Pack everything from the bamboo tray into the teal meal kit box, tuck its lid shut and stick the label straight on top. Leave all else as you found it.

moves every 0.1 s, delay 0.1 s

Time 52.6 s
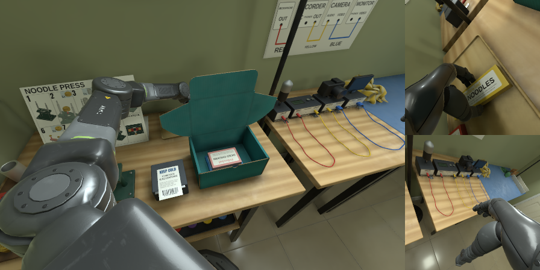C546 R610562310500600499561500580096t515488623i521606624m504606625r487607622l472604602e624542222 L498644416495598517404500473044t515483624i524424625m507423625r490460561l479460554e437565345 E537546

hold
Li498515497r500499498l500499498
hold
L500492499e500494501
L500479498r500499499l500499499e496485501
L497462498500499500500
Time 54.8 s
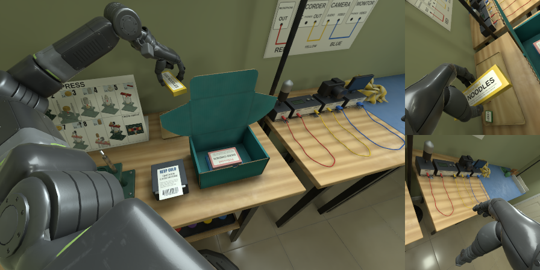C546 R610562310500600499561500580096t515488623i521606624m504606625r487607622l472604602e625542222 L470572385491598515415501447044t515483624i524424625m506423625r490457556l478458550e396551321 E537546

L499465448499490501500
L504468447499490501500
L510471446499490501500
L518476446499490501500
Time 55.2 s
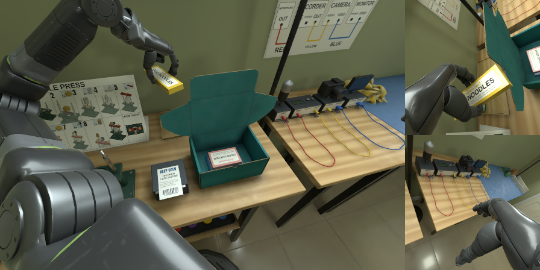C546 R610562310500600499561500580096t515488623i521606624m504606625r487607622l472604602e625542223 L469559367489598514423501436044t515483624i524424625m506423625r490457556l478458550e394552319 E537546

L526482450499491501500
L536491457499492500500e519467516
L545501465499493500500e525462519
L551511475499493500500e531459520
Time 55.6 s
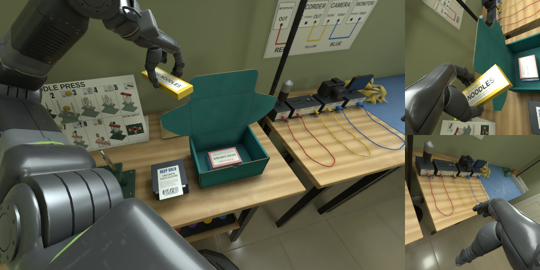C546 R610562310500600499561500580096t515488623i521606624m504606625r487607622l472604602e625542223 L477553348488598512432501427044t515483624i524424625m506423625r490457556l478458550e399544323 E537546

L554520483499494501500
L553526491500494500500
L551532496500493500500
L547537501500492499500
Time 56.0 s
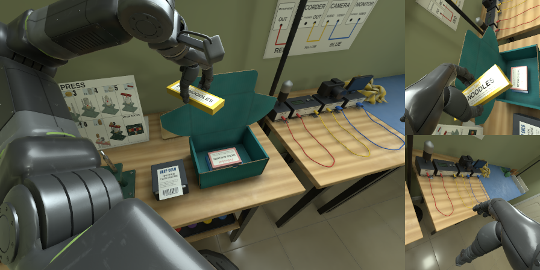C546 R610563310500600499561500580096t515488623i521606624m504606625r487607622l472604602e625542223 L496560341486598511439500421044t515483624i524424625m506423625r490457556l478458550e413530331 E537546

L543541504500491499500
L538545506500489499500e550494518
L533549508500486500500e550499517
L526552509500484500500e547507516
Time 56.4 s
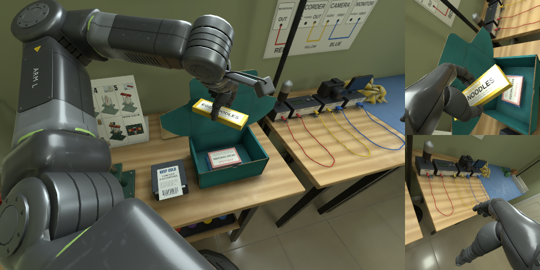C546 R610563310500600499561500580096t515488623i521606624m504606625r487607622l472604602e624542223 L513575342485598509449500414044t515483624i524424625m506423625r490457556l478458550e431525339 E537546

L520555510500482500500e545515515
L513556510501479499500e542520513
L508558510501478499500e539524511
L503558510501477499500e535528509
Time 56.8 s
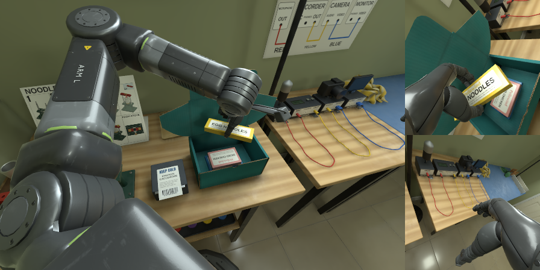C546 R610562310500600499561500580096t515488623i521606624m504606625r487607622l472604602e624542223 L521596346483598505470499405044t515483624i524424625m506423625r490457556l478458550e449529345 E537546

L500558510500475500500e533530507
L497556509500475500500
L495553508500475500500
L494544506501478500500
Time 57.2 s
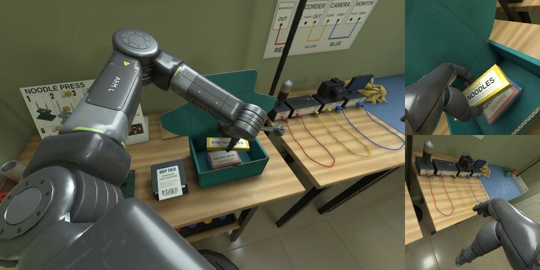C546 R610563310500600499561500580096t515488623i521606624m504606625r487607622l472604602e624542222 L522616350482598500498500400044t515483624i524424625m506423625r490457556l478458550e462540348 E537546

L495531503501484500500
L497519501501492500500
L499513500500497500500
L500509499
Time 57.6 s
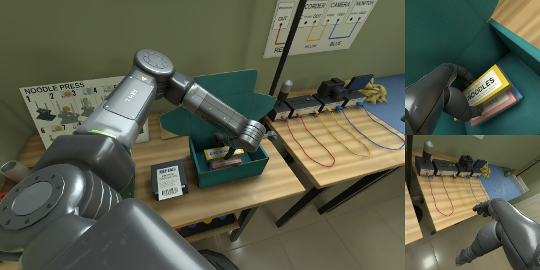C546 R610562310500600499561500580096t515488623i521606624m504606625r487607622l472604602e624542222 L520632352483598496524500403044t515483624i524424625m506423625r490457556l478458550e467550348 E537546

L500504499
hold
hold
Lt501485498i499508499m500507499
L499497500t499500500i500501500m500501500
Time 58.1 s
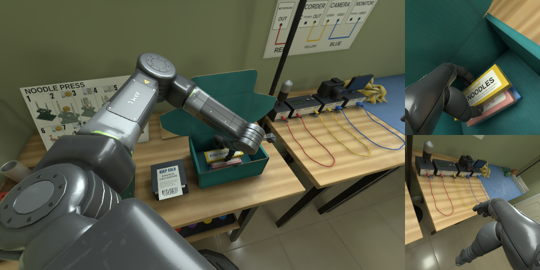C546 R610562310500600499561500580096t515488623i521606624m504606625r487607622l472604602e624542222 L521635352483598496525500403044t515483624i524424625m506423625r490457556l478458550e468552349 E537546

Lt500501500i500499500m500499500
L499494499t500501500i500498500m500498500
L499486499t500501500i500498500m500498500e498490500
Re500500500 L500474499500501500500t500502500i500497500m500498500e496483500
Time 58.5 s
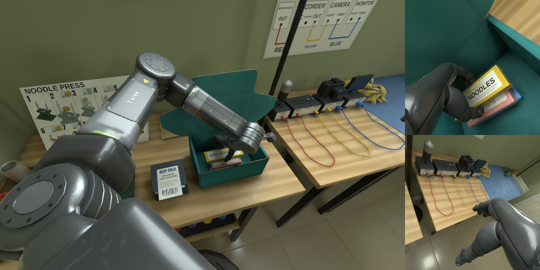C546 R610562310500600499561500580096t515488623i521606624m504606625r487607622l472604602e624542222 L520634352483598496524500403049t515486625i524422626m507421625r490457556l478458550e467551348 E537546

L499460498501505500500t500508500i500492500m500492500r500502504l500502503e491476499
L498448497501510501500t500512500i500487500m500487500r500501504l500501503e485470498
L496441496501514501500t500515500i500484500m500483500r500502507l501502506e480466496
L495438496500516502500t500515500i500488500m500484500l501501503
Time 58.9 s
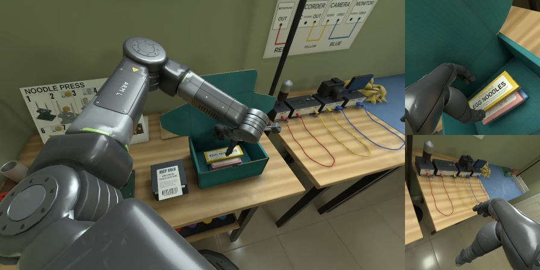C546 R610563310500600499561500580096t515488623i521606624m504606625r487607622l472604602e624542222 L520621351482598498519501402064t515493625i524413626m507413625r490459559l478459553e464543348 E537546

L492439494500518502500i500492500m500492500r500500503
L490439494501520502500r500500502l500500502
L486440493501521502500r500500502e462473489
L482442493501521502500r500500502e459477487
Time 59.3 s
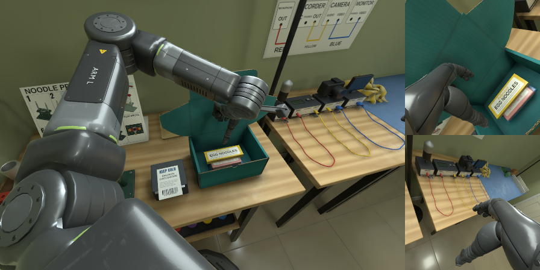C546 R610562310500600499561500580096t515488623i521606624m504606625r487607622l472604602e624542222 L517595350480598504492502400093t515507624i524399626m507399625r490459564l478460557e453531346 E537546

L478444492501520502500r500500502l500500502e455482485
L474445492501519502500e452489484
L469448491501518502500l501500501e450495482
L464450491501517502500
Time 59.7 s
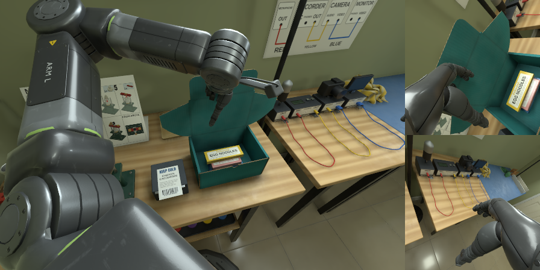C546 R610562310500600499561500580096t515488623i521606624m504606625r487607622l472604602e624542223 L509574348480597511466503406093t515508624i524399626m507399625r490459566l478461559e436523340 E537546

L459455492501516502500
L455459495501514502500
L451466499501513502500
L449472503501512502500
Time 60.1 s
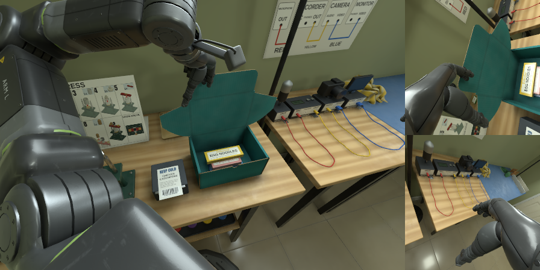C546 R610562310500600499561500580096t515488623i521606624m504606625r487607622l472604602e624542223 L493557346480597516448504415093t515508624i524399626m507399625r490459566l479460559e416527333 E537546

L451483511500512502500
L457495518500511502500
L467509528501510502500
L476519536501509502500
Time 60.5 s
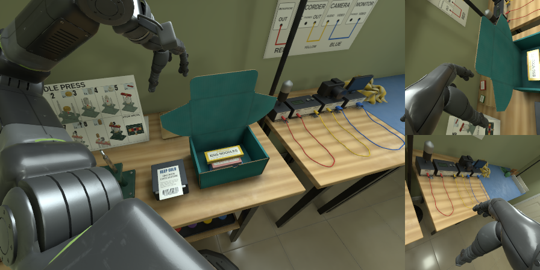C546 R610562310500600499561500580096t515488623i521606624m504606625r487607622l472604602e625542223 L476552351482596520435503424093t515508624i524399626m507399625r490459566l479460559e401541325 E537546

L485528543501508502500
L491534545501507501500
L496538546501507501500
L499539545502507501500
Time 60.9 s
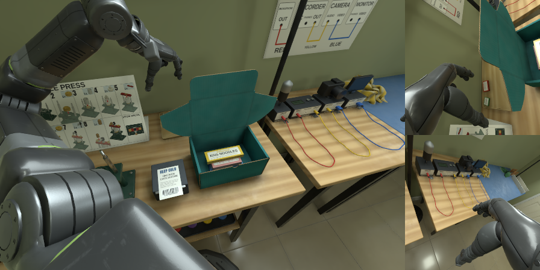C546 R610562310500600499561500580096t515488623i521606624m504606625r487607622l472604602e625542223 L470563367482596522428502431093t515508624i524399626m507399625r490459566l479460559e395552319 E537546

L502538544502507501500
L504539544502506500500
L506539544501506500500
L507539544501506501500
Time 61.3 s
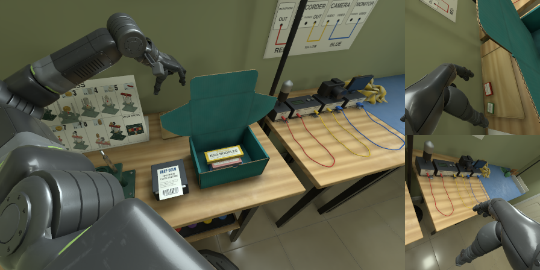C546 R610562310500600499561500580096t515488623i521606624m504606625r487607622l472604602e625542223 L470579385483595525422502438093t515508624i524399626m507399625r490459566l479460559e395553319 E537546

L507539544501506501500
L507539544502507501500
L506539543502507500500e522488519
L506539543502507500500
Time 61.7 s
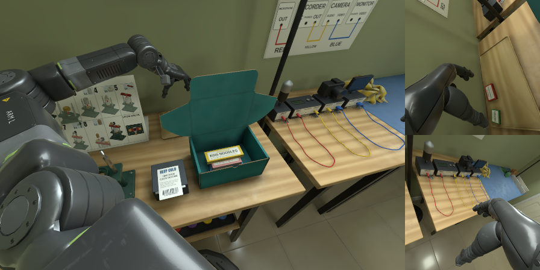C546 R610562310500600499561500580096t515488623i521606624m504606625r487607622l472604602e625542222 L472594402483595527417501445093t515508624i524399626m507399625r490459566l479460559e400550325 E537546

L505539543502507500500
L505542542501507501500
L504543540501508501500
L504545537502508501500
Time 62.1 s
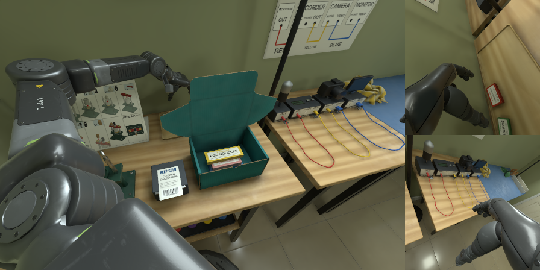C546 R610563310500600499561500580096t515488623i521606624m504606625r487607622l472604602e625542222 L473609417485595528412501452093t515508624i524399626m507399625r490459566l479460559e410548334 E537546

L503548530502507501500
L503550523502506500500
L502544513501504500500e527527512
L502534505501503500500e518520506
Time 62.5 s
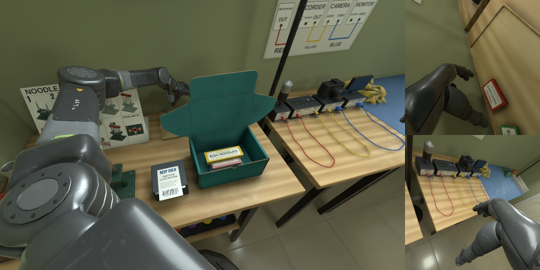C546 R610563310500600499561500580096t515488623i521606624m504606625r487607622l472604602e625542222 L473629430487594531408500461093t515508624i524399626m507399625r490459566l479460559e424555341 E537546

L502517500
L502506498
hold
hold
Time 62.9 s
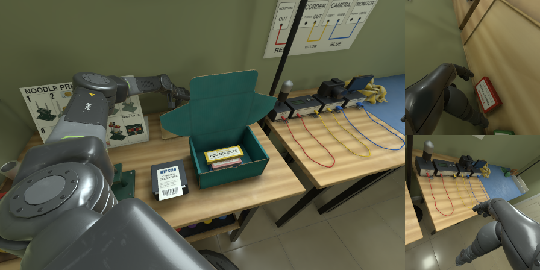C546 R610562310500600499561500580096t515488623i521606624m504606625r487607622l472604602e625542222 L474636431487594532407500463093t515508624i524399626m507399625r490459566l479460559e428560343 E537546

hold
L501505499
L501512498
L501515498
L500512498
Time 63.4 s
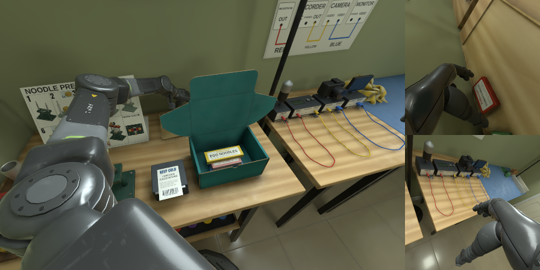C546 R610563310500600499561500580096t515488623i521606624m504606625r487607622l472604602e625542222 L474638431487594532407500463093t515508624i524399626m507399625r490459566l479460559e429562343 E537546

L500509499
L500506499
L501504498
hold
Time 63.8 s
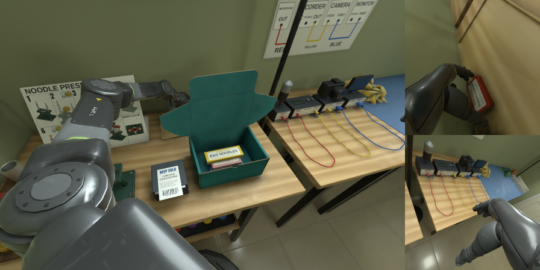C546 R610563310500600499561500580096t515488623i521606624m504606625r487607622l472604602e625542222 L474643431487594532407500463093t515508624i524399626m507399625r490459566l479460559e431565343 E537546

hold
hold
L500498499t500495500i500504500m500505500
Lt500489500i500510500m500511500
Lt500489500i500510500m500512500
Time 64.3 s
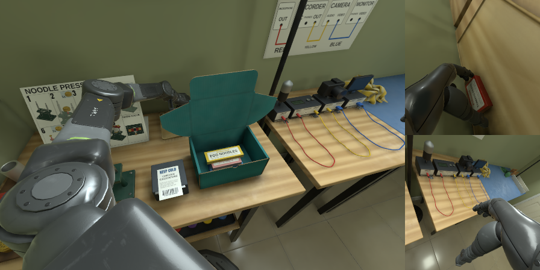C546 R610563310500600499561500580096t515488623i521606624m504606625r487607622l472604602e625542222 L474644431487594532407500463093t515507624i524400626m507400625r490459566l479460559e431565343 E537546

Lt500490500i500509499m500506500
Lt500501500i500502500m500501500
Lt500495500i500499500m500503500
Lt501483500i499505501m500508499r500500497l500500498
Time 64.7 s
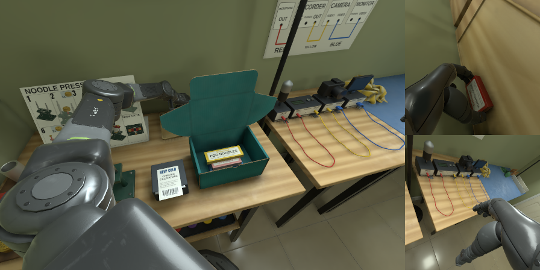C546 R610563310500600499561500580096t515488623i521606624m504606625r487607622l472604602e625542222 L474644431487594532407500463073t515498625i524410625m507410625r490459566l479460559e431565343 E537546

Lt502471498i499511500m499513498
Lt501470497i499514500m499515498r500500497l501500497
Li499515500m500516498r500500497
Lt501471497m500517498r500500497l501500498
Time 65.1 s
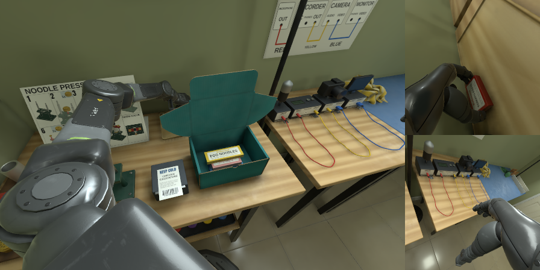C546 R610563310500600499561500580096t515488623i521606624m504606625r487607622l472604602e625542222 L474644431487594532407500463069t515495625i523410626m506411625r490460563l479460557e431565343 E537546

Lr500500497l500500498
Lr500500497l500500498
hold
Lt501470497r500499497l500499498
hold
L500492498
L500479497m500516498r500499499l500499499
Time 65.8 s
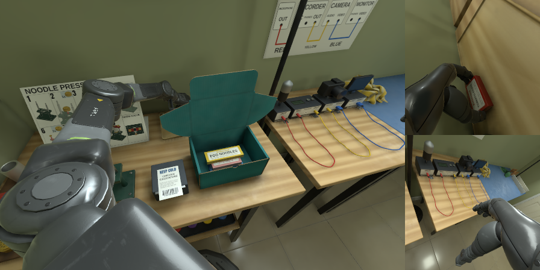C546 R610563310500600499561500580096t515488623i521606624m504606625r487607622l472604602e625542222 L474644431487594532407500463069t515495625i523411626m506411625r490459558l479460552e431565343 E537546

L497463493
L493452483500501500500e470467490
L488448473500502500500r500499499
L485449465500503500500
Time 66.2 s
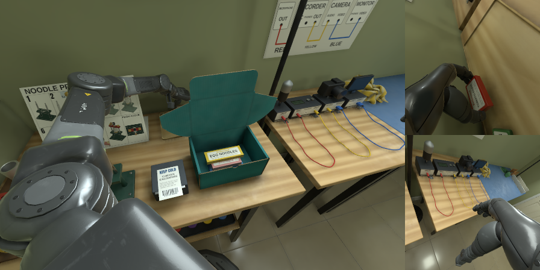C546 R610563310500600499561500580096t515488623i521606624m504606625r487607622l472604602e624542222 L473633428487594532407500463069t515495625i523411626m507411625r490458557l478459552e424558341 E537546

L484453460499503500500
L485456457499503500500
L487457455499503500500
L488458453499503500500
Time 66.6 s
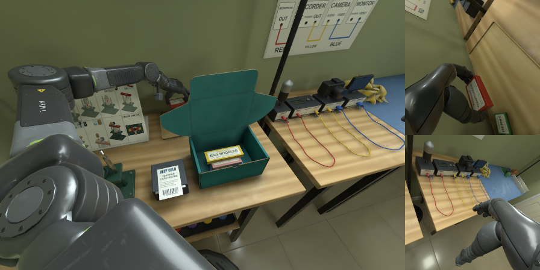C546 R610562310500600499561500580096t515488623i521606624m504606625r487607622l472604602e625542222 L467615415488594533406500466069t515495625i523411626m507411625r490457556l478459551e407550331 E537546

L489459452499504500500
L490460450500504500500
L492460449500504500500
L494461449499504500500
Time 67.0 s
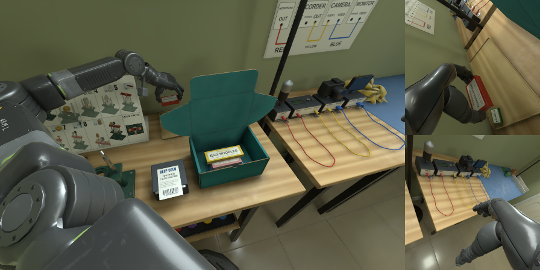C546 R610562310500600499561500580096t515488623i521606624m504606625r487607622l472604602e625542222 L464601400490594533405500470069t515495625i523411626m507411625r490457556l478459551e394555318 E537546

L497462449499504501500
L500463448499505501500e490514481
L504464448499505500500e493513485
L509464448499505500500e496509491
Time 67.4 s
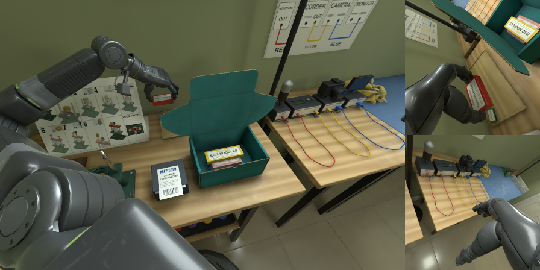C546 R610562310500600499561500580096t515488623i521606624m504606625r487607622l472604602e625542223 L462585378492594534403500476069t515495625i523411626m507411625r490457556l478459551e388560308 E537546

L516466449499505500500e500503499
L523469451499505501500
L533474458499505500500
L543480466499504500500
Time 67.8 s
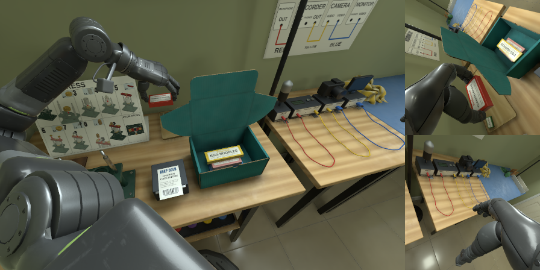C546 R610562310500600499561500580096t515488623i521606624m504606625r487607622l472604602e625542223 L467573359494594535402501482069t515495625i523411626m507411625r490457556l478459551e387563307 E537546

L552489476499503500500
L558499485
L560509493
L560517498500500500500
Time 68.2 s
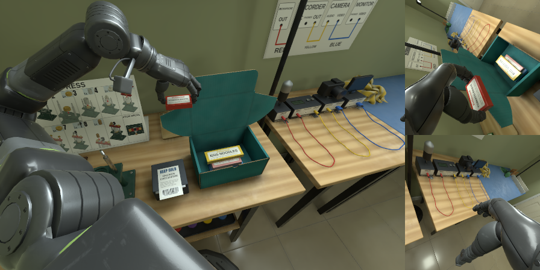C546 R610562310500600499561500580096t515488623i521606624m504606625r487607622l472604602e625542223 L485568350495594534401500485069t515495625i523411626m507411625r490457556l478459551e394553318 E537546

L556524502500499500500
L553532505500498500500e541481532
L547538506500497499500e538487527
L542543506501497499500
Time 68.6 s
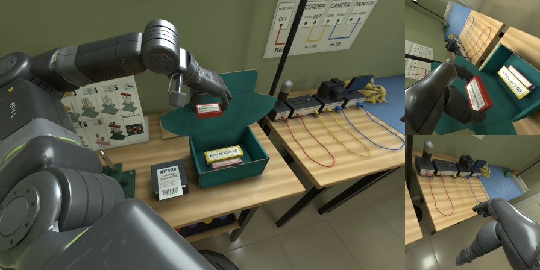C546 R610562310500600499561500580096t515488623i521606624m504606625r487607622l472604602e624542223 L506577350494594533401499484069t515495625i523411626m507411625r490457556l478459551e408544332 E537546

L537547505501497499500
L533551505501497500500
L528554505500496500500
L523556504500496499500e531517515
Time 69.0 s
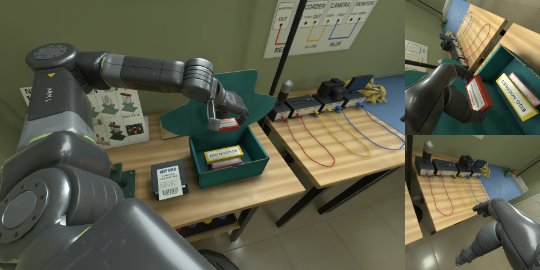C546 R610562310500600499561500580096t515488623i521606624m504606625r487607622l472604602e624542223 L521595352493594533402499480069t515495625i523411626m507411625r490457556l478459551e423543341 E537546

L518557503501497499500e528520512
Re500500500 L513556502501498499500e524522509
L508551502
L503537501
